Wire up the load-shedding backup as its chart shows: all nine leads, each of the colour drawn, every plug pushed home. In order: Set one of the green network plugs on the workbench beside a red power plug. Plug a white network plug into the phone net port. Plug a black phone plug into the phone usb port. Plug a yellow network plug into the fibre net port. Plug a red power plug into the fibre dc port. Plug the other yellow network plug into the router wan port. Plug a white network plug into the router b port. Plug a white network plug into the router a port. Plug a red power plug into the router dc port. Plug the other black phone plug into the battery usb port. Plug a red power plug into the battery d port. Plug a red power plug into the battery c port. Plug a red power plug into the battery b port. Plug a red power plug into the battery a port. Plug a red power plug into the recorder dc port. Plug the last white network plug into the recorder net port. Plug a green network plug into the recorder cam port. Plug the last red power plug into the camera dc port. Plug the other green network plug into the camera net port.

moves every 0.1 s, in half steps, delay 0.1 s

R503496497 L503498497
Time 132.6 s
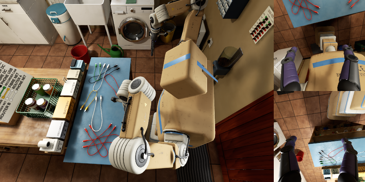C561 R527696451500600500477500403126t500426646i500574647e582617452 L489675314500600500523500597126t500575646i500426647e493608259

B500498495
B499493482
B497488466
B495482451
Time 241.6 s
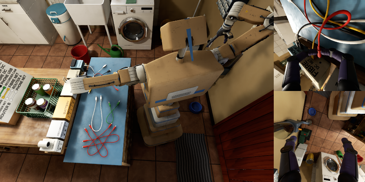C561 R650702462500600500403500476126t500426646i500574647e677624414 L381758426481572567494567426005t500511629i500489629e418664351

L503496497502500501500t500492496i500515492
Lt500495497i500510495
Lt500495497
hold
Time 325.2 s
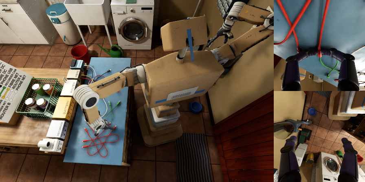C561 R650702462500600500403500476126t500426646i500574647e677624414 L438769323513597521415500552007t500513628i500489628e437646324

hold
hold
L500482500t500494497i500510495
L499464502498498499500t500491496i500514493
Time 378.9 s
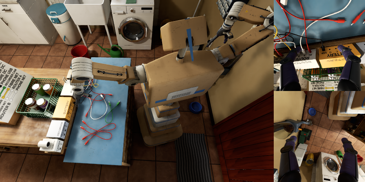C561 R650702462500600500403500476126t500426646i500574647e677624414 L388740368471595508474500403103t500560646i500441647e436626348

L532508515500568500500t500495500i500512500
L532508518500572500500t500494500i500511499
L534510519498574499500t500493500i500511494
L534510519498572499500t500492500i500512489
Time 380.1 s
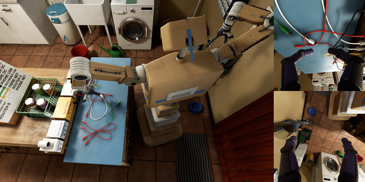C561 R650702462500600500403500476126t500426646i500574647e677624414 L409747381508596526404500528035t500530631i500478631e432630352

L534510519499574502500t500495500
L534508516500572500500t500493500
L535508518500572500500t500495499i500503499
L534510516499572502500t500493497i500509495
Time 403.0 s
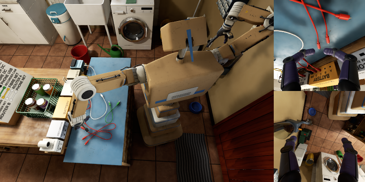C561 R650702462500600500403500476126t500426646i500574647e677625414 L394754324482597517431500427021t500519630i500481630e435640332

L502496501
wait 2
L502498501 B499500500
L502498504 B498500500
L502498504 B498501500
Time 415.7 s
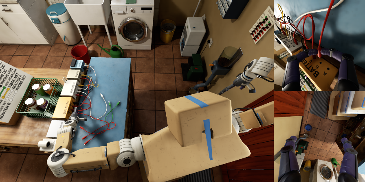C561 R645702358500600500403500476126t500426646i500574647e672625310 L377758346479572567496567426005t500511629i500489629e410675256

L501496498502500501500t500489494i500516490
Lt500493496i500511493
Lt500494497i500510494
hold
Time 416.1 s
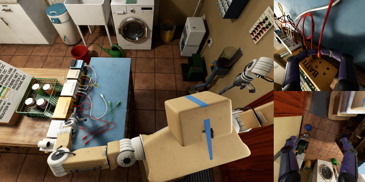C561 R645702358500600500403500476126t500426646i500574647e672625310 L377758346478571567496568427005t500511630i500489630e410675257

hold
hold
L504494495
hold
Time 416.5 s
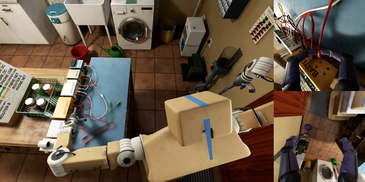C561 R645702358500600500403500476126t500426646i500574647e672625310 L377758346478571567495568427006t500511630i500489630e410675257

hold
hold
hold
L500494497500504497500
L494492495499510492500
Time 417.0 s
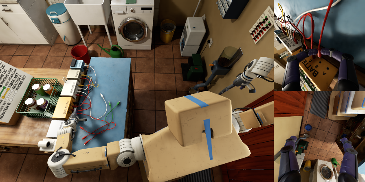C561 R645702358500600500403500476126t500426646i500574647e672625310 L377758346478571567495568427006t500511630i500489630e410676256

L491490492501512487500
L491490492501512487500
L491494495
L491496498
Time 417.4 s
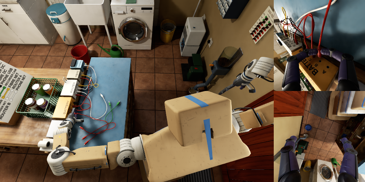C561 R645702358500600500403500476126t500426646i500574647e672625310 L375757345489572569495569427006t500511630i500489630e410673258

L491496498
L493494499
L493496499
L493496499
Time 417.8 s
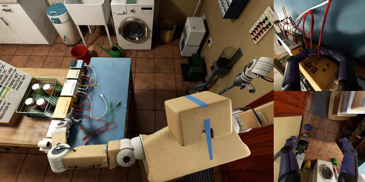C561 R645702358500600500403500476126t500426646i500574647e672625310 L373757345490572569495568427006t500511630i500489630e410672261

L494496498
L497496497
L496494499
L496494499
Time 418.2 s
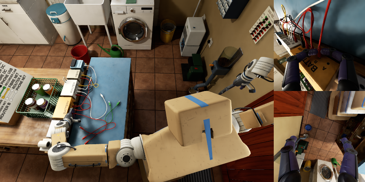C561 R645702358500600500403500476126t500426646i500574647e672625310 L372757345491572569495568427006t500511630i500489630e410672263

L495494496t500493495i500512493
L494494498t500491494i500514491
L493496496t500490494i500516490
L493496499t500488492i500518488
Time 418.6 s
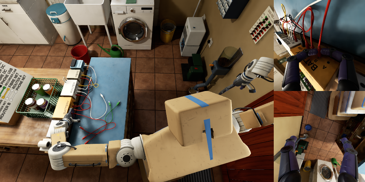C561 R645702358500600500403500476126t500426646i500574647e672625310 L371757345491572569495568427006t500511630i500489630e410672263

L493496499t500487491i500520486
L490496499t500486490i500522484
L489496498
L487496497i500522485
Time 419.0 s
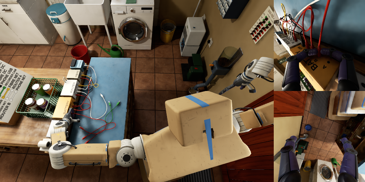C561 R646702358500600500403500476126t500426646i500574647e672625310 L370757345491572569495568427005t500511630i500489630e410672264

L489496498
L489496498
L490494496
L490494496
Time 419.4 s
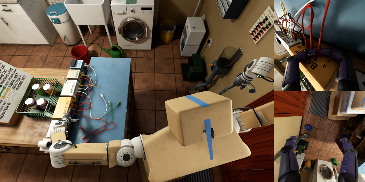C561 R646702358500600500403500476126t500426646i500574647e672624310 L369757345491572569495568427005t500511630i500489630e410672265

hold
hold
hold
L493496496t500492494i500513492
L495494496t500499500i500502500
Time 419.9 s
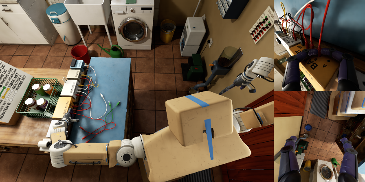C561 R646702358500600500403500476126t500426646i500574647e672624310 L369757345491572568495568427005t500511630i500489630e410672265

L500492494t500502500i500498500
L501488490t500504500i500496500
L505478483494500500500t500507500i500493500
L510468474490498502500t500506500e505526446
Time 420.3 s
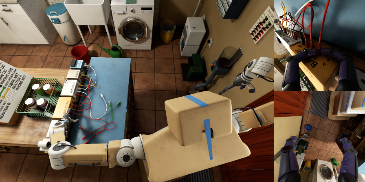C561 R645702358500600500403500476126t500426646i500574647e672624310 L369756344490572569495569427009t500513630i500488630e410672263

L527464481477500501500e505510467
L542462489453502502500i500498500e501428544
L542458497434502506500
L544458499422500506500i500499500
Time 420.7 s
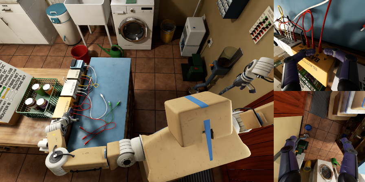C561 R645702358500600500403500476126t500426646i500574647e672624310 L373750341489583555494554416020t500519630i500482631e410668260

L557468486425490503500
L568490450441468504500
L570508415461448505500
L564522394481436507500
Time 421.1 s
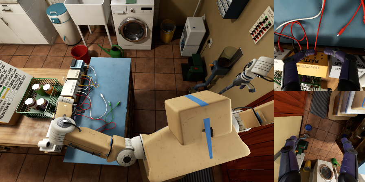C561 R645703359500600500403500476126t500426646i500574647e672625310 L384745335483598508503508400021t500519630i500481631e417649286

L560530393491434508500
L553532403495440506500
L542526422496452505500
L530516444496466502500
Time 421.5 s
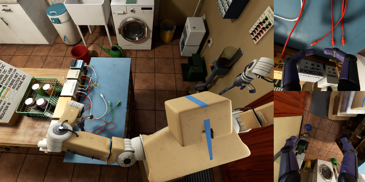C561 R645702358500600500403500476126t500426646i500574647e672625310 L396751314479597490546501411021t500519630i500481631e415650278

L520508465496480502500
L510502482
L505500494500498500500
L503498497
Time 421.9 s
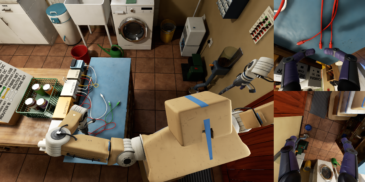C561 R645702358500600500403500476126t500426646i500574647e672625310 L400754306479597485560500420021t500519630i500481631e414652275

hold
hold
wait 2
L500498500
hold
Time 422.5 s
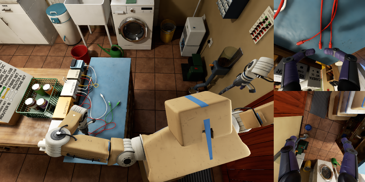C561 R645702358500600500403500476126t500426646i500574647e672625310 L400754306480597485561500420021t500519630i500481631e414652275

hold
hold
L494510492498500499500
L489526485497500497500
L483542480495502496500
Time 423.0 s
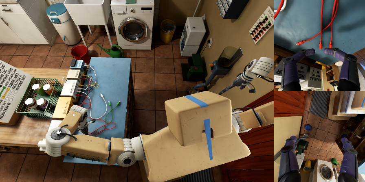C561 R645702358500600500403500476126t500426646i500574647e672625310 L400755305480597485560500420021t500519630i500481631e413653275

L479548479494502495500
L481540486495502496500
L486530495
L493518502503502503500
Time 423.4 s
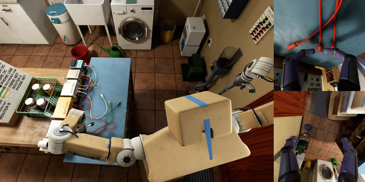C561 R645702358500600500403500476126t500426646i500574647e672625310 L396765302483597480560494420021t500519630i500481631e413658278

L496510505506500505500
L498506506507500504500
L497506503507500504500t500499500i500501500
L501504498t500496498i500505498
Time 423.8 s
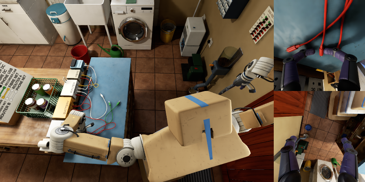C561 R645702358500600500403500476126t500426646i500574647e672625310 L394768303481597483559498420021t500519630i500481631e412660279

L504502495t500493496i500511495
Lt500489494i500516491
L501498496t500490495i500515492
Lt500494499i500509497
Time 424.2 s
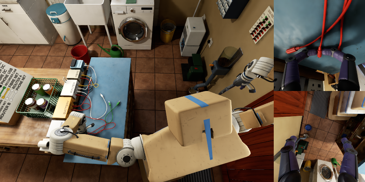C561 R645702358500600500403500476126t500426646i500574647e672625310 L394770303480597485559500420008t500513627i500489627e412661278

Lt500498501i500503500
hold
Lt500498499i500504498
Lt500496498i500506497
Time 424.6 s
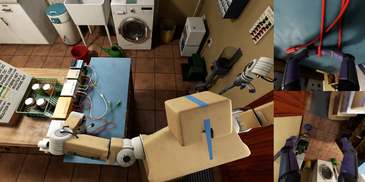C561 R645702358500600500403500476126t500426646i500574647e672625310 L394769303480597485559500420007t500513628i500489628e412661277

Lt500495497i500508496
Lt500498499i500503498
Lt500496499i500505498
L501488498t500495498i500507497
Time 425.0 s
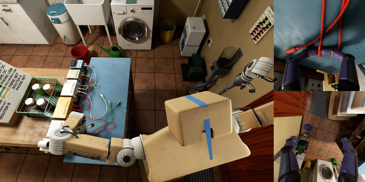C561 R645702358500600500403500476126t500426646i500574647e672625310 L394769303480597485559500420007t500513628i500489628e412661277

L502472501500502500500t500494498i500508497
L499456513505514504500i500509496
L496446531512530508500
L492444554522548511500t500494497i500510495
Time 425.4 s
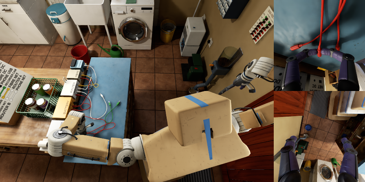C561 R645702358500600500403500476126t500426646i500574647e672625310 L394765304479597488556502417006t500512628i500489629e412658274

L489452570530560511500t500493497i500512494
L480466586542562510500t500491495i500514492e497520425
L471486597553552506500t500490494i500516490e499524441
L459502592561540503500t500488493i500518488e500524457
